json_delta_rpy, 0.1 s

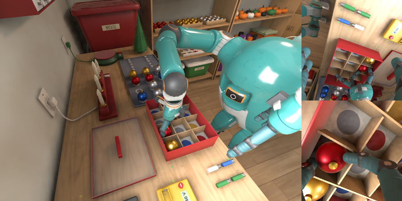R 480 45 52, -7 -11 -99, -81 -57 12, 97, tips 0 -65 146, 12 -5 136, -12 102 129. L 370 252 221, 9 -24 -97, 95 33 1, 126, tips 0 75 145, 12 -74 147, -12 -74 147. Base. Camera 655 364 534, -20 -70 -69, -95 30 -4

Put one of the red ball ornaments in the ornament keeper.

{"right": {"grip": 0.75}}
